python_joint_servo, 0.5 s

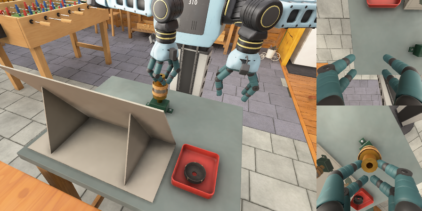R joints 100 6 -93 88 -80 89 113, 414 57 146, -1 -1 -100, -85 52 0, 25, tips 18 -20 131, 19 21 131, -19 9 128, -19 -10 128. L joints 118 75 -110 125 -81 91 -35, 385 283 153, 0 0 -100, 10 -100 0, 56, tips 19 36 131, 19 -37 131, -19 -36 131, -19 37 131. Torso joints 656. Base. Camera 900 278 458, -70 -34 -63, -46 89 3
right.servo_j([1.747, 0.112, -1.626, 1.543, -1.389, 1.549, 1.972])
right.gripper.move(0.025)
right.move_thumb(0.018, -0.020, 0.131)
right.move_index(0.019, 0.021, 0.131)
right.move_middle(-0.019, 0.009, 0.128)
right.move_ring(-0.019, -0.010, 0.128)
left.servo_j([2.055, 1.305, -1.919, 2.183, -1.407, 1.594, -0.615])
left.gripper.move(0.056)
left.move_thumb(0.019, 0.036, 0.131)
left.move_index(0.019, -0.037, 0.131)
left.move_middle(-0.019, -0.036, 0.131)
left.move_ring(-0.019, 0.037, 0.131)
torso.move(0.656)
base.move(0.000, 0.000, 0.000)

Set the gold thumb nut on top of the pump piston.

right.servo_j([1.786, 0.156, -1.673, 1.560, -1.354, 1.508, 2.922])
right.gripper.move(0.011)
right.move_thumb(0.018, -0.019, 0.131)
right.move_middle(-0.019, 0.009, 0.127)
right.move_ring(-0.019, -0.009, 0.129)
left.servo_j([2.054, 1.306, -1.920, 2.182, -1.408, 1.594, -0.617])
left.gripper.move(0.057)
left.move_middle(-0.019, -0.037, 0.131)
